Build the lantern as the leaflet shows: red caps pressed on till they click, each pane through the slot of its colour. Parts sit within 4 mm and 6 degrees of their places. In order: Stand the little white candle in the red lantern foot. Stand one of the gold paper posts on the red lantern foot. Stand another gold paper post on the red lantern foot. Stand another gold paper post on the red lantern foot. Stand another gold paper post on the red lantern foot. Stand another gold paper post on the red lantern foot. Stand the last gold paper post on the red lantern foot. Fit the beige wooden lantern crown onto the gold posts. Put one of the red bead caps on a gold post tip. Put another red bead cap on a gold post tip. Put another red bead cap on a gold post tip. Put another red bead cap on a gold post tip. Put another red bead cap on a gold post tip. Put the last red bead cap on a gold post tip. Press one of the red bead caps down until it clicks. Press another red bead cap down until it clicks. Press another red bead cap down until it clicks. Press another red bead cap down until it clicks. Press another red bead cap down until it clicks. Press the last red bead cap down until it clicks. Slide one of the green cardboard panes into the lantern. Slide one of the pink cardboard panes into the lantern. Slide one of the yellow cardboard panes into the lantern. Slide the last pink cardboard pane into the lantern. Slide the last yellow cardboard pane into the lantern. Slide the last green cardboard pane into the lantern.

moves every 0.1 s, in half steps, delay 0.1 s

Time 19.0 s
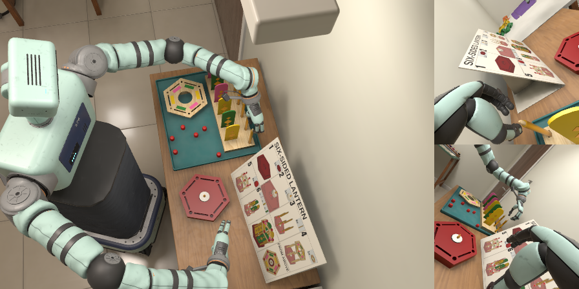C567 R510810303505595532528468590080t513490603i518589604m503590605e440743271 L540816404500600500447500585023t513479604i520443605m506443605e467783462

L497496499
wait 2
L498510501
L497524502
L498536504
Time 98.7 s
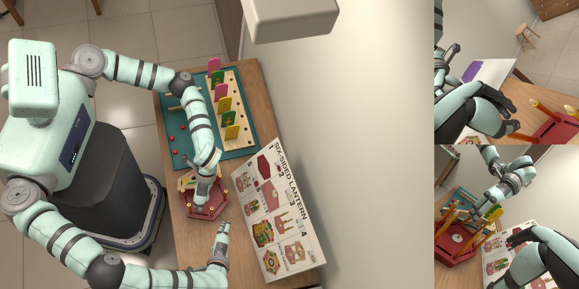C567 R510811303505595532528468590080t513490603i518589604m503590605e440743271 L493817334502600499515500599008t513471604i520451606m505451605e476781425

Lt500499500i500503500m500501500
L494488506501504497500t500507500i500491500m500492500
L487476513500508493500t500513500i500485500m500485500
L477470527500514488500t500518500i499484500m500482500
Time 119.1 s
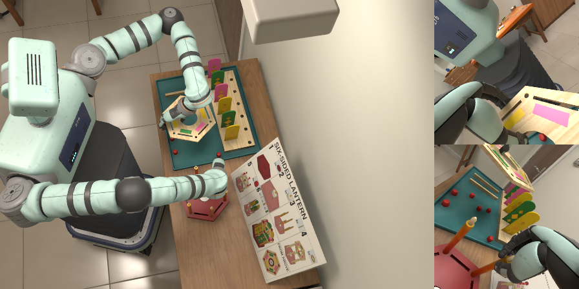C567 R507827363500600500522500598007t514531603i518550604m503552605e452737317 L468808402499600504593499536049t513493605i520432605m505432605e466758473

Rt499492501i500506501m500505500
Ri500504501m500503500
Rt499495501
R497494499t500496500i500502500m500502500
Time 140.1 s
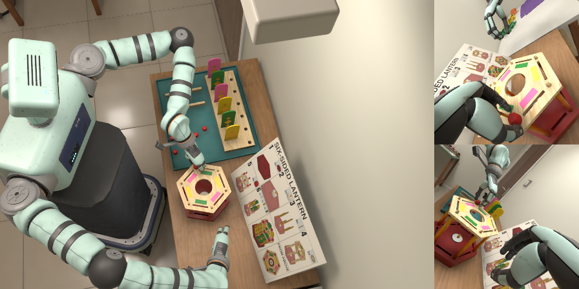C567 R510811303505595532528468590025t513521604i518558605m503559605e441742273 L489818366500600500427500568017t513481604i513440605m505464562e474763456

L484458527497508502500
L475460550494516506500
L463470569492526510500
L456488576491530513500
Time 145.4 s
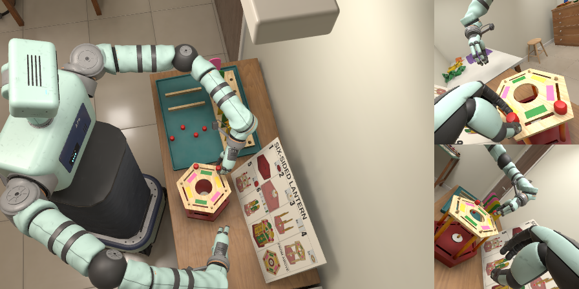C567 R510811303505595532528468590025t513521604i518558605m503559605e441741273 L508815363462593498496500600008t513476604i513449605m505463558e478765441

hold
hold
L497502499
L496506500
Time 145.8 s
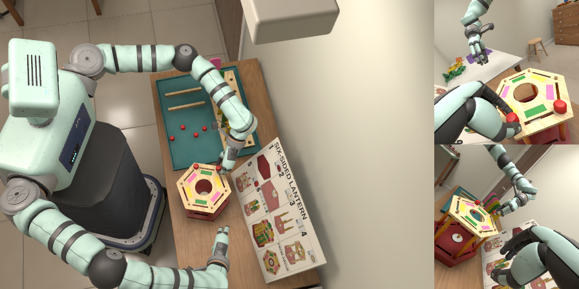C567 R510811303505595532528468590025t513521604i518558605m503559605e441742273 L508815363462593498496500600008t513476604i513449605m505463558e478766442

L497506502
L498506501
L498510501
L497512502
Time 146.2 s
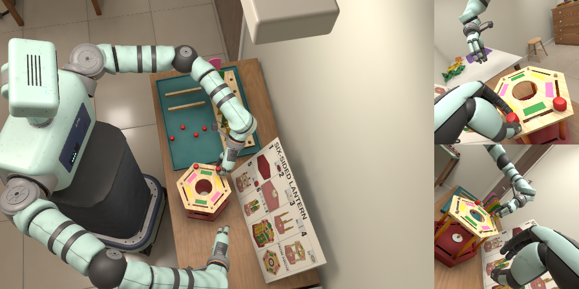C567 R510811303505595532528468590025t513521604i518558605m503559605e441742273 L508818363462593498496500600008t513476604i513449605m505463558e478767441

hold
hold
hold
Lt500498500i500501500
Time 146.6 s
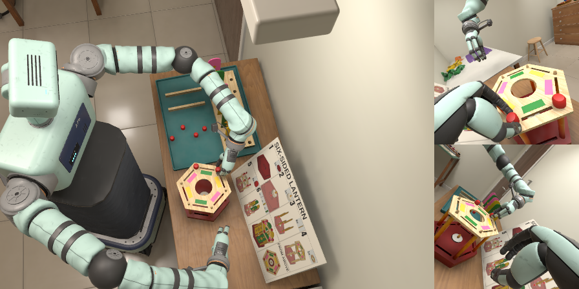C567 R510811303505595532528468590025t513521604i518558605m503559605e441742273 L508819363462593498496500600008t513476604i513449605m505463558e478768441

Lt501500500i500501500
Lt500501500i500499500
L498498501t500502500i500498500
Lt500502500i500497500
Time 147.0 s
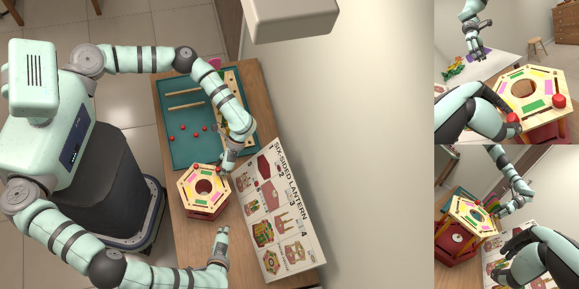C567 R510811303505595532528468590025t513521604i518558605m503559605e441742273 L508819363463593498496500600010t513478605i513448605m505463558e478768441

Lt500503500i500497500
Lt500502500i500495500m500500502
hold
Lm500501503
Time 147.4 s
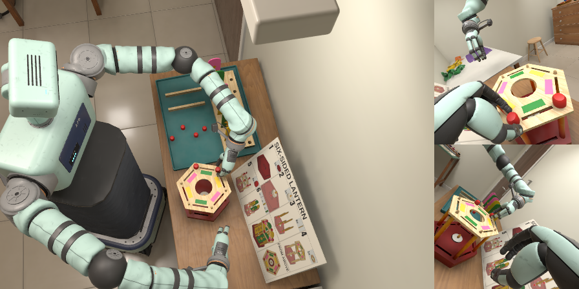C567 R510811303505595532528468590025t513521604i518558605m503559605e441742273 L508819363462593498496500600014t513480605i513443605m505463559e478768441

Lm500500502
L497488499t500502500i500497500m500500502
L497474499
L489464512499502498500t500502500
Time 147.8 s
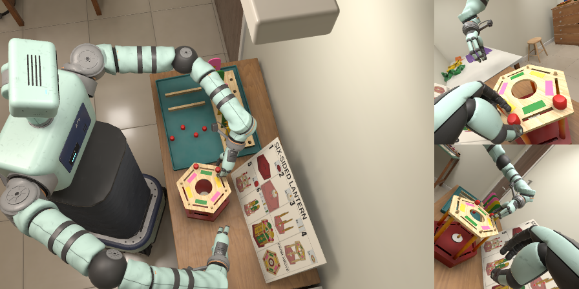C567 R510811303505595532528468590025t513521604i518558605m503559605e441742273 L508818363462593498496500600016t513481605i513440605m505464561e478768441

L476462530500502496500
L463474550500504493500
R497496502 L450492575500506488500
L447512588500508486500
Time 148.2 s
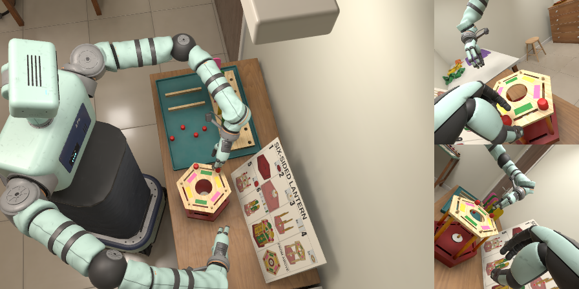C567 R510811303505595532528468590025t513521604i518558605m503559605e441742273 L503812371467594499498501600018t513482605i513439605m505464562e476763450

L450530592501508483500
L455546589500510481500
L460556585500510481500
L464564580500510481500
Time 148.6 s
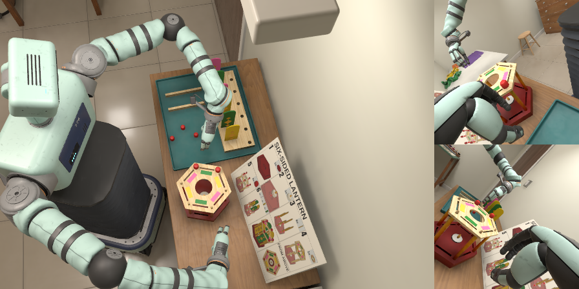C567 R510811303505595532528468590025t513521604i518558605m503559605e441742273 L493821391481598500504501600018t513482605i513439605m505464562e467764471

L470570576500510481500
L474576571500508481500
L477578565499508484500
L483570551500506488500
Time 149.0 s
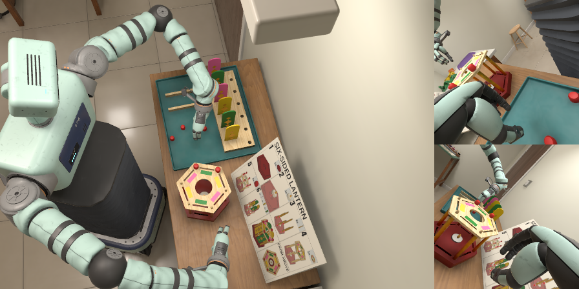C567 R510811303505595532528468590025t513521604i518558605m503559605e441742273 L488837407495600500511501599018t513482605i513439605m505464562e455768484

L488554534500504493500
L494532516
hold
hold
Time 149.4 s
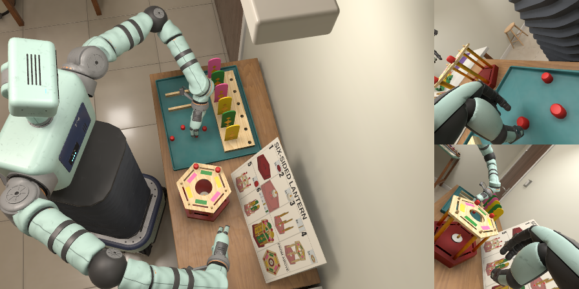C567 R510811303505595532528468590025t513521604i518558605m503559605e441742273 L486848414500600500514500599018t513482605i513439605m505464562e450773487

L497496499
hold
L499504498e507498496
L500518496e508510490
L500528496t500494500i500505500
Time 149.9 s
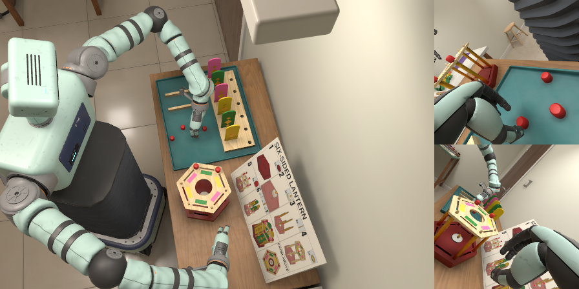C567 R510811303505595532528468590025t513521604i518558605m503559605e441742273 L486848413500600500514500599018t513482605i513439605m505464562e450773487

L498530497
L499522498i500505500
L497508499t500495500i500505500
Lt500496500i500505500
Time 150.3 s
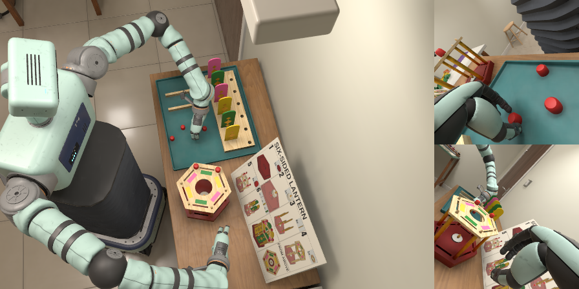C567 R510811303505595532528468590025t513521604i518558605m503559605e441742273 L486855413499600500514500599011t513477605i513443605m505464562e451777485

Lt500496500i500505500
Lt500498499i500503499
Lt500496499i500504499m500500499
Lm500500498
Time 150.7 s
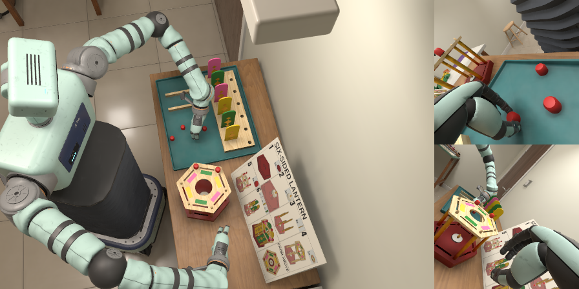C567 R510811303505595532528468590025t513521604i518558605m503559605e441742273 L486855413500600500514500599008t513475605i513446606m505464562e451777485

Lt500494499i501506499m500500497
hold
hold
L497498499m500500498
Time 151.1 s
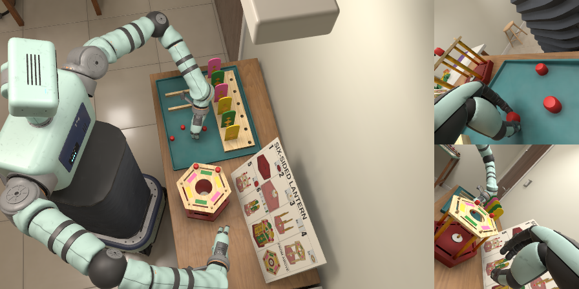C567 R510811303505595532528468590025t513521604i518558605m503559605e441742273 L486855413500600500514500599007t513475605i513447606m506464559e451777485

hold
L499498498
hold
hold
hold
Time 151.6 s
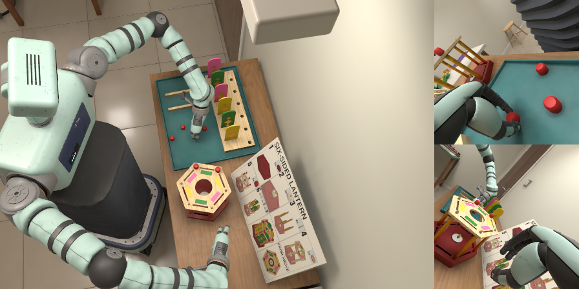C567 R510811303505595532528468590025t513521604i518558605m503559605e441742273 L486855413500600500514500599007t513475605i513447606m506464557e451778485

L497482499
L496464498
L490446488
L484430475
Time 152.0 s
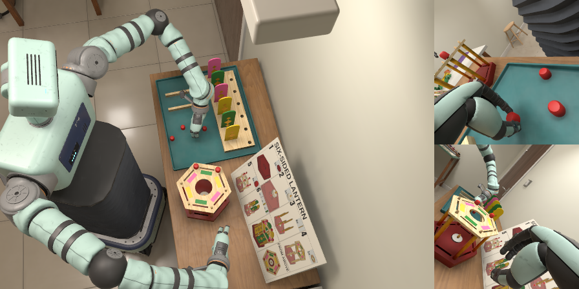C567 R510811303505595532528468590025t513521604i518558605m503559605e441742273 L486850412500600500513500599007t512475605i513447606m506464557e451775486

L480420458
L478420443
L477424434
L479430426
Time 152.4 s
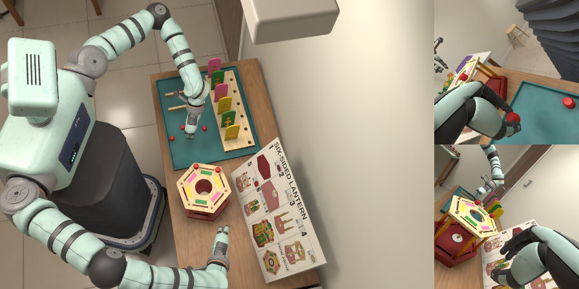C567 R510811303505595532528468590025t513521604i518558605m503559605e441742273 L482834402500600500513500599007t512475605i513447606m506464557e453767486

L480438420
L482442416e549486447
L483450411
L485456407
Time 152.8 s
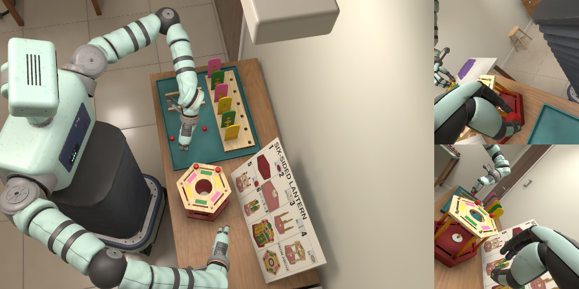C567 R510811303505595532528468590025t513521604i518558605m503559605e441742273 L478821384500600500514500599007t512475605i513447606m506464557e462764477

L489464405
L492472403
L495482403
L496494412
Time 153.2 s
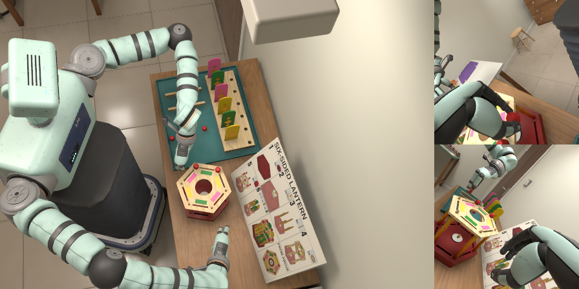C567 R510811303505595532528468590025t513521604i518558605m503559605e441742273 L476814363499600501514500599007t512475605i513447606m506464557e473763460

L498504437
L499510465
L497506488
L497500499
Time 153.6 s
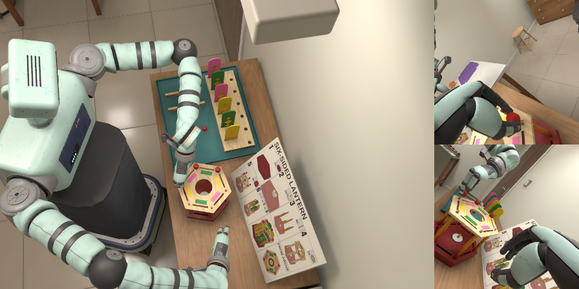C567 R510811302505595532528468590025t513521604i518558605m503559605e441742273 L476815351499600500514500599007t512475605i513447606m506464557e477765446

hold
hold
hold
hold
L498500504
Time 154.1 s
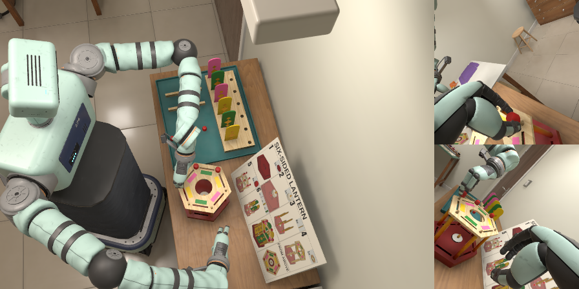C567 R510811303505595532528468590025t513521604i518558605m503559605e441742273 L476815351500600500514500599007t512475605i513447606m506464557e477765446

L496504505
L498506504
L498506501
L498510501
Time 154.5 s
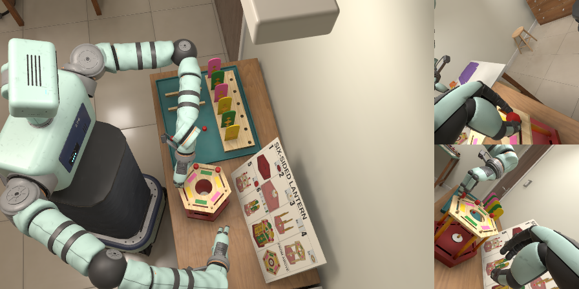C567 R510811303505595532528468590025t513521604i518558605m503559605e441742273 L476817351500600500514500599007t512475605i513447606m506464557e477766447

L497512502
L497506502t501495499
L498500501
hold
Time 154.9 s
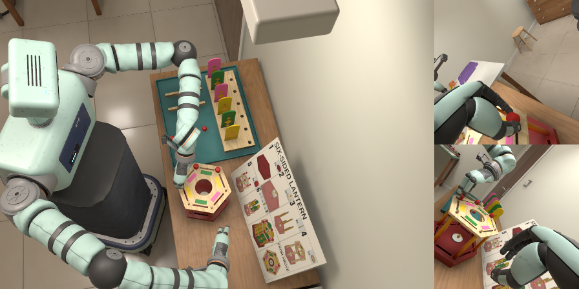C567 R510811303505595532528468590025t513521604i518558605m503559605e441742273 L476819351500600500514500599007t513475605i513447606m506464557e477767447

hold
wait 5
Lt501497499i500502499
Lt499500500i500501500
Lt500501500i500499500
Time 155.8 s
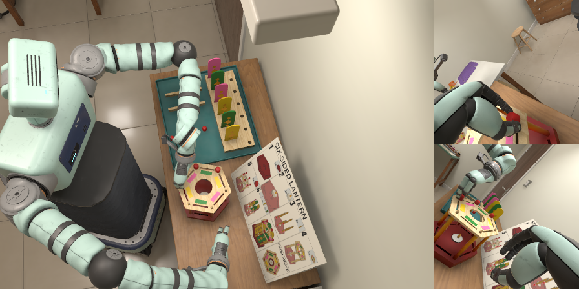C567 R510811303505595532528468590025t513521604i518558605m503559605e441742273 L476819351500600500514500599007t513475605i513447606m506464557e477767447

Lt500502500i500498500
L497498502t500502500i500498500
Lt500503500i500497500
L498498501t500504500i500495500m500500502
Li500496500m500501503
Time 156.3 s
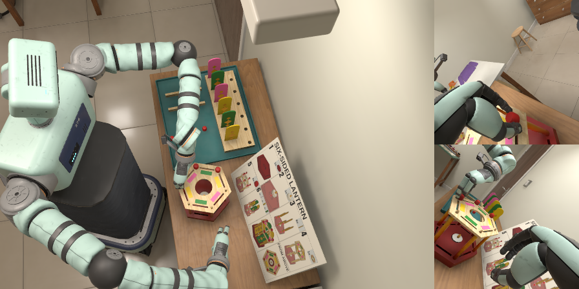C567 R510811303505595532528468590025t513521604i518558605m503559605e441742273 L476819352500600500514500599011t513477605i513444606m506464557e477768447

Lm500500504
Li499500500
hold
hold
